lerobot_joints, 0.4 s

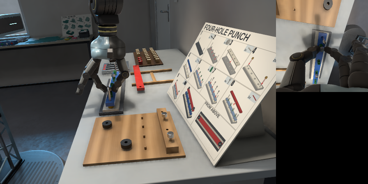R joints -29 62 -53 113 64 49 108, 621 -121 89, -10 -2 -100, -98 -17 10, 11, tips 0 -18 176, 30 101 174, 0 17 178, -30 100 174. Torso joints 590. Base. Camera 768 -801 360, -7 91 -40, 100 4 -8
{"j1.pos": -29.0, "j2.pos": 61.5, "j3.pos": -52.8, "j4.pos": 112.6, "j5.pos": 64.2, "j6.pos": 49.1, "j7.pos": 108.1, "grip.pos": 7, "thumb_x.pos": 0.0, "thumb_y.pos": -17.9, "thumb_z.pos": 176.1, "index_x.pos": 30.3, "index_y.pos": 101.1, "index_z.pos": 173.7, "middle_x.pos": 0.0, "middle_y.pos": 16.6, "middle_z.pos": 177.8, "ring_x.pos": -30.3, "ring_y.pos": 100.4, "ring_z.pos": 173.9, "t1.pos": 590.0, "forward.pos": 0.0, "left.pos": 0.0, "turn_left.pos": 0.0}

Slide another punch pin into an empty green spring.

{"j1.pos": -28.7, "j2.pos": 61.9, "j3.pos": -52.3, "j4.pos": 112.5, "j5.pos": 64.6, "j6.pos": 48.8, "j7.pos": 107.9, "grip.pos": 0, "thumb_x.pos": 0.0, "thumb_y.pos": -14.4, "thumb_z.pos": 175.1, "index_x.pos": 30.3, "index_y.pos": 100.7, "index_z.pos": 173.9, "middle_x.pos": 0.0, "middle_y.pos": 12.6, "middle_z.pos": 176.8, "ring_x.pos": -30.3, "ring_y.pos": 100.3, "ring_z.pos": 174.0, "t1.pos": 590.0, "forward.pos": 0.0, "left.pos": 0.0, "turn_left.pos": 0.0}
